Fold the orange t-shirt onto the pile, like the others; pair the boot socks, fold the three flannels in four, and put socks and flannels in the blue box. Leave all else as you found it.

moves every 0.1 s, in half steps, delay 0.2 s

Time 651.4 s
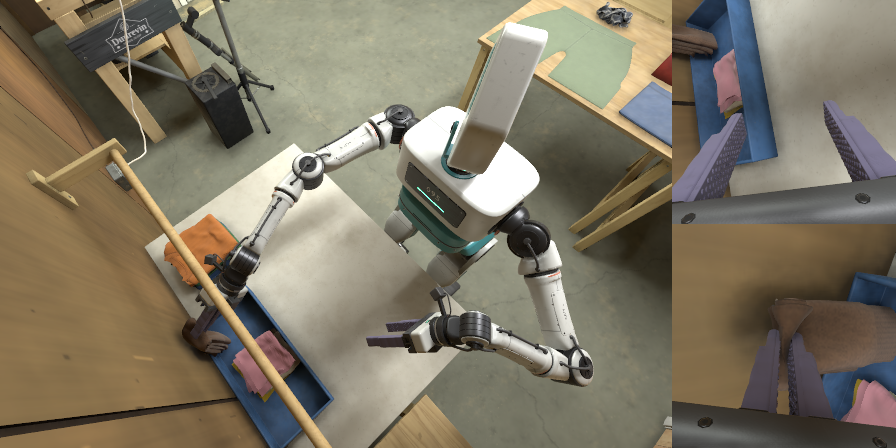C565 R397742281442555440539584539009e475702386 L521738281430571505564560547079e632727262

hold
hold
hold
hold
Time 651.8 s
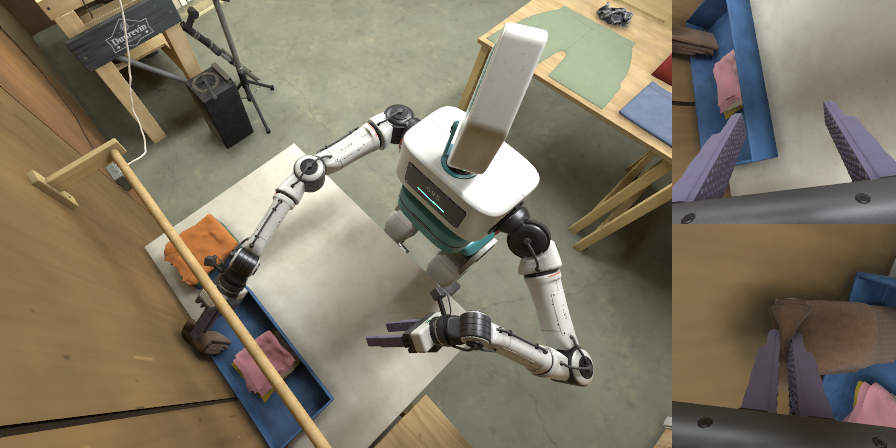C565 R396743281441554440538584538009e476703385 L521738281430571505564560547079e632727262

hold
R500498500
R500496500
hold
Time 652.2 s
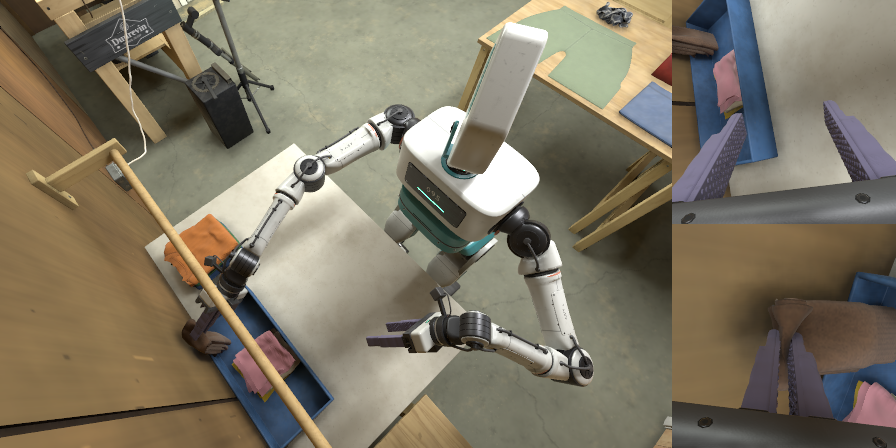C565 R396743281441554440538584539009e476703385 L521738281430571505564560547079e632727262

hold
R499500498
hold
R500504500
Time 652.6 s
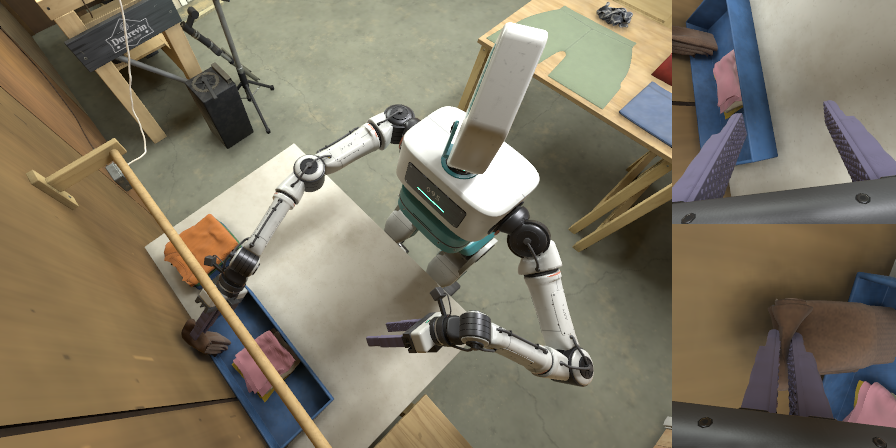C565 R396742281441554440538584539009e476702385 L521738281430571505564560547079e632727262

R501510502500500500500
R505516506503500498500
R511522512506498495500
R519522518508498494500
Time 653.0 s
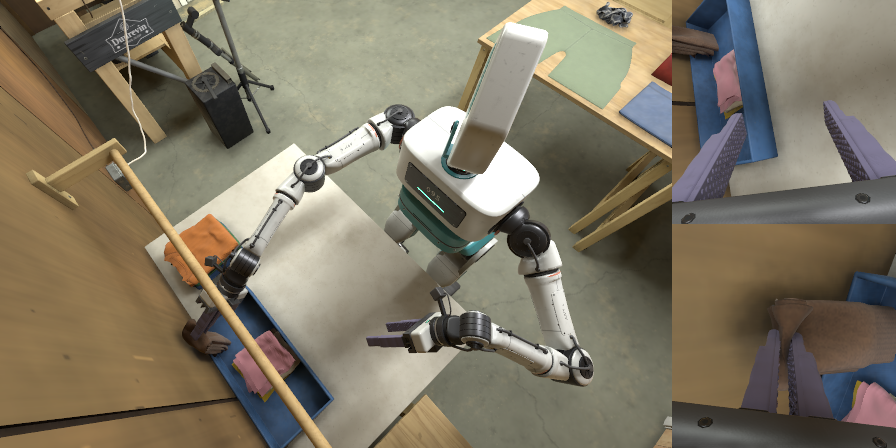C565 R397744281442555440539584539009e476703385 L521738281430571505564560547079e632727262

R525518526510500490500
R529512529510500487500
R529512529512500486500
R528516527512500489500e491484514
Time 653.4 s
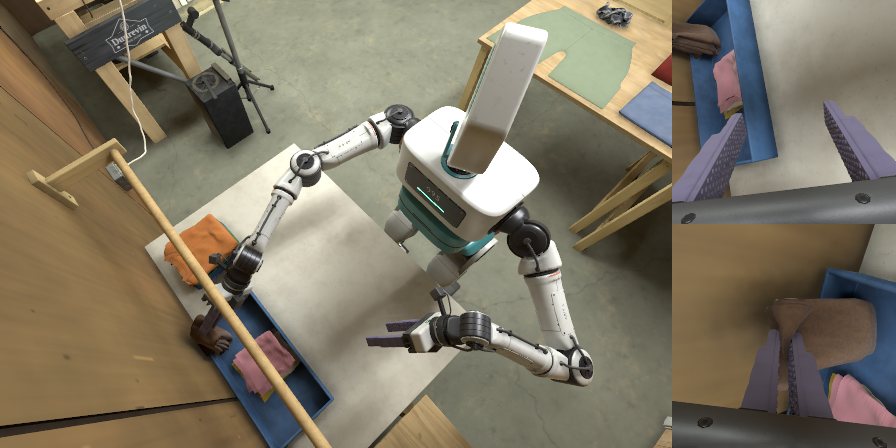C565 R401748286445562444543578545009e473702389 L521738281430571505564560547079e632727262

R526518525512500489500
R523518528512500489500
R523520528510500490500
R524522525510500490500
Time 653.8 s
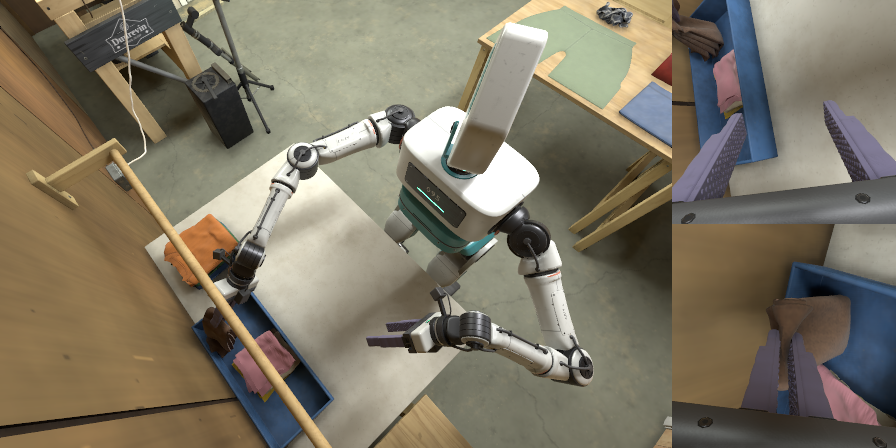C565 R407751291451571450549570551009e471699393 L521738281430571505564560547079e632727262

R521524524510500490500
R518526521510500490500
R516524518508500491500
R512520513507500492500
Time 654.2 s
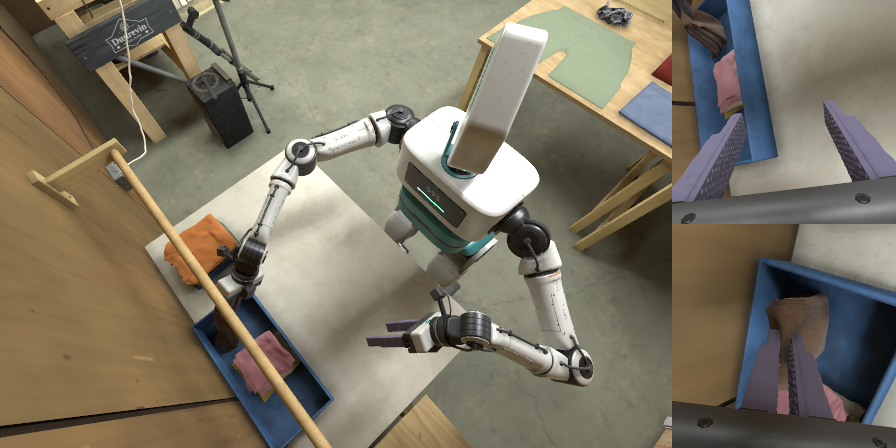C565 R412756297456578455554563556009e469699397 L521738281430571505564560547079e632727262

R507514510
R504506505503502498500
R502502503
hold
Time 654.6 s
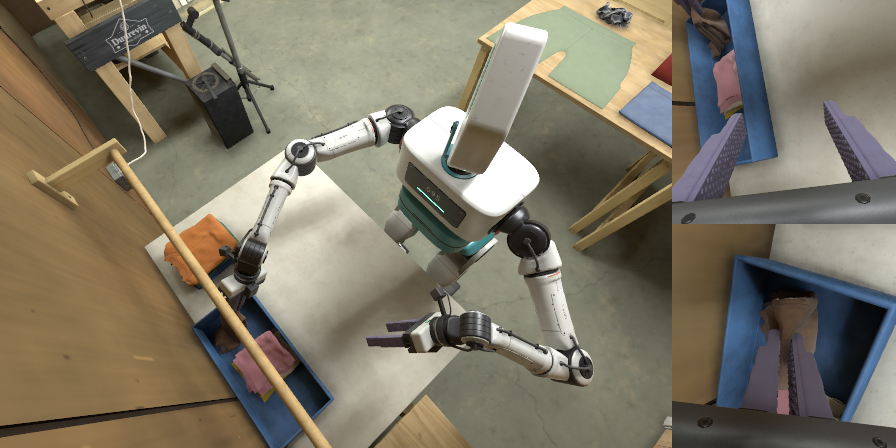C565 R414760300460582459557558559009e469700397 L521738281430571505564560547079e632727262

hold
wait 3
R501504502
R502508503500500497500
R506516508504500495500
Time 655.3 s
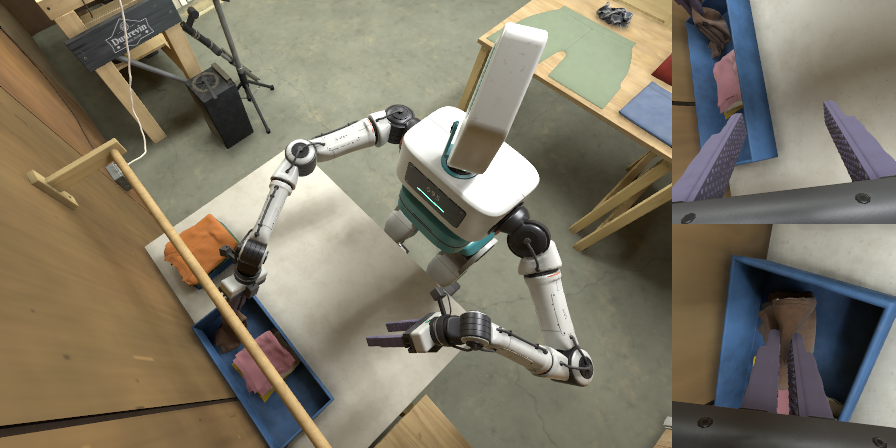C565 R414760300460582460557557559009e469700397 L521738281430571505564560547079e632727262

R508520511507500492500
R510524510507500492500
R507524510507500492500
R506526508508500491500
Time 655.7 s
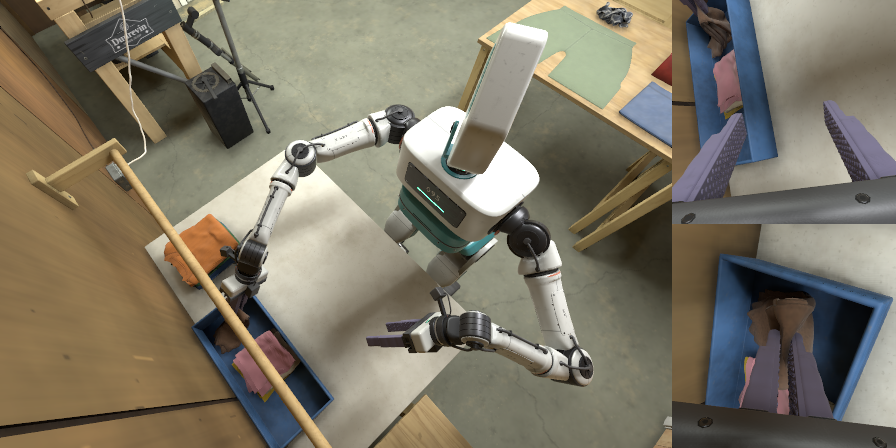C565 R415763301462584462559554560009e469701397 L521738281430571505564560547079e632727262

R505524506508500491500
R504522505508500491500
R504518502507500492500
R503514500506500495500
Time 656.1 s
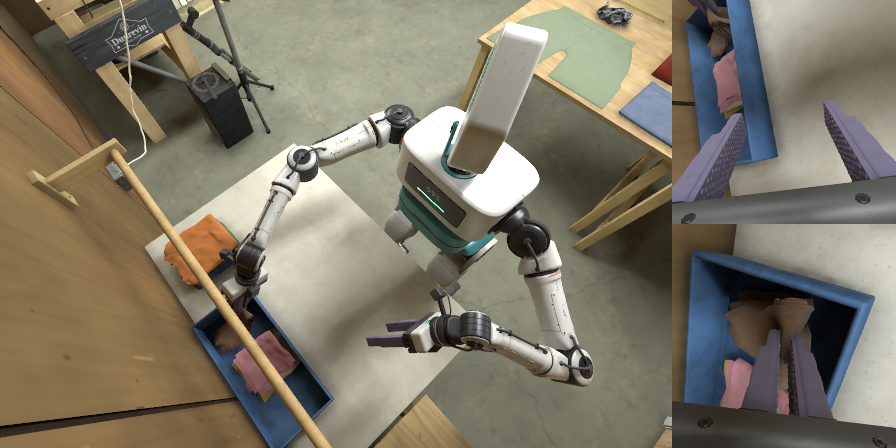C565 R417768303468589467562546563009e471703393 L521738281430571505564560547079e632727262

R501508502
hold
hold
hold
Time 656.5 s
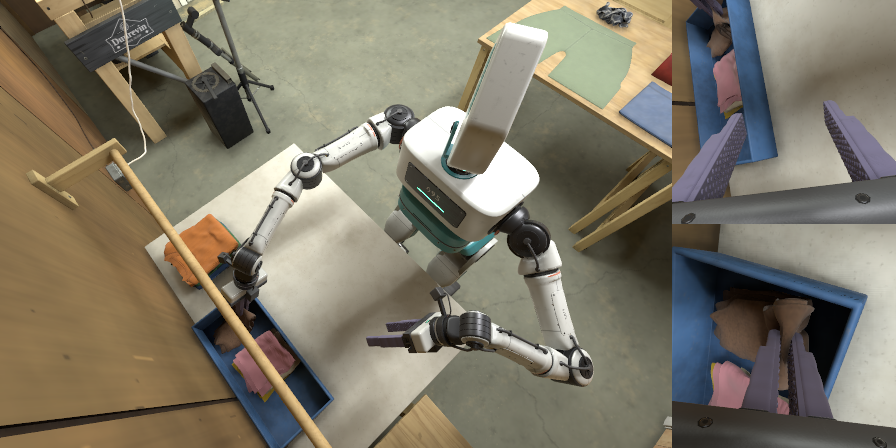C565 R417771303471591470563541566009e473705389 L521738281430571505564560547079e632727262

R500500500
R500500500500500500510
R499500498500500497509
R499502498500502497517
R499502498
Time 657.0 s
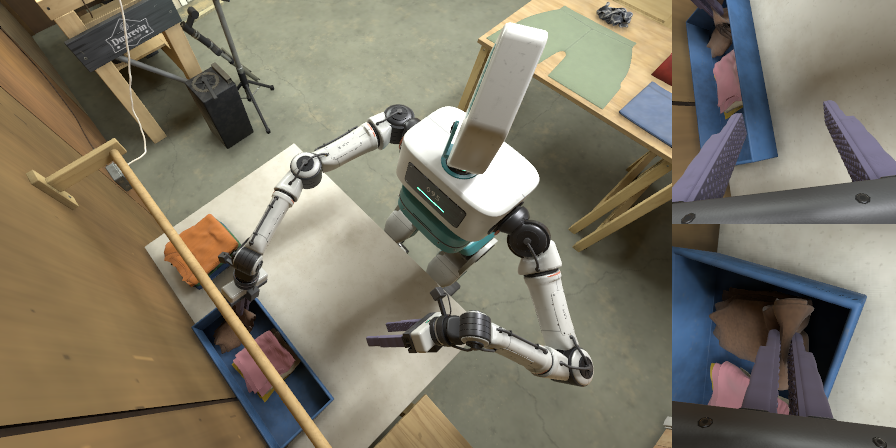C565 R417772304471591470563541566009e473705389 L521738281430571505564560547079e632727262

R496500498500500500521
hold
hold
R499500498
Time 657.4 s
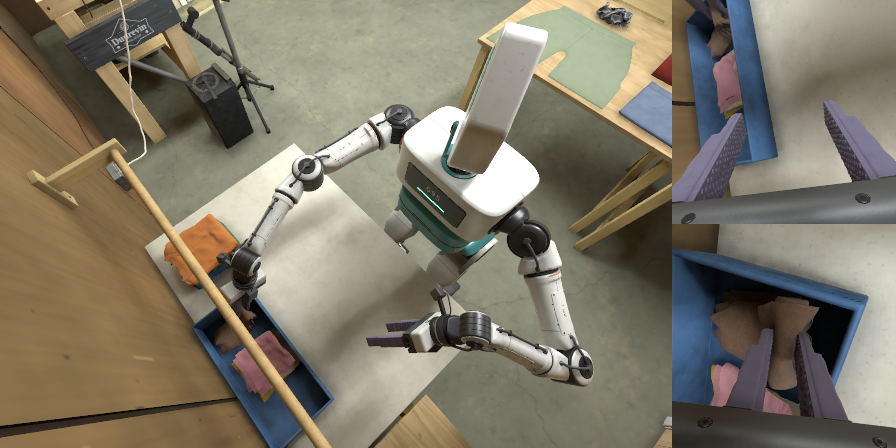C565 R416772303472591471564540565030e474705387 L521738281430571505564560547079e632727262

hold
hold
hold
hold
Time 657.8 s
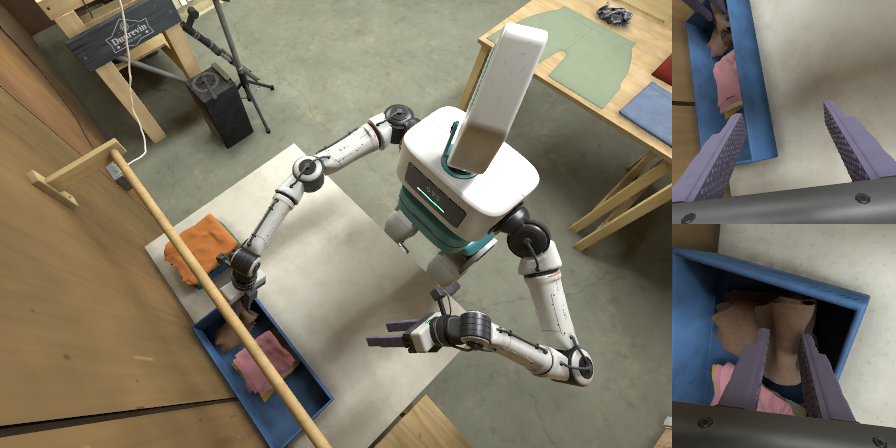C565 R416772303472591471564540565030e475706387 L521738281430571505564560547079e632727262

hold
R500500500
hold
R501498502
R502494503
R504486505
R506478505
R509470508
R511466512e488472524
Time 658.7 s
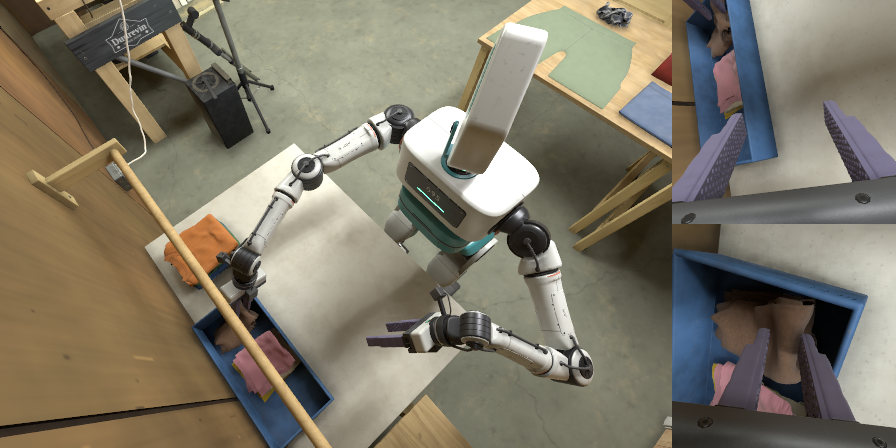C565 R417771303472591471564541565030e474705388 L521738281430571505564560547079e632727262

R511464512
R511464512500500500503
R511464512
R511464512501500502500
